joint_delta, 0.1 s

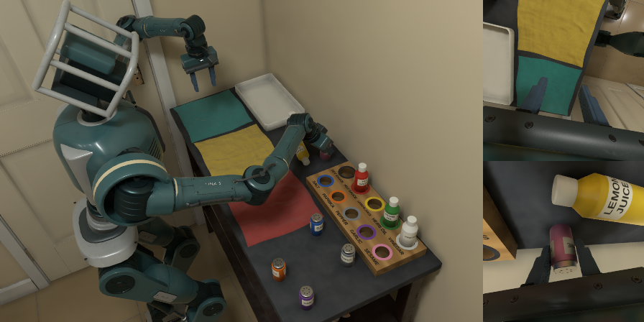R joints 70 6 -75 51 -129 58 -149, 681 -21 843, 51 16 -85, -29 96 0, 37. L joints 107 61 -86 119 -74 102 -30, 373 246 1056, 1 -1 -100, -100 -1 -1, 50. Torso joints 369. Base. Camera 89 -1001 1897, 21 69 -69, 92 -38 -11

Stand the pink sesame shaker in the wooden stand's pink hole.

R500500500500500500500493 B500500500
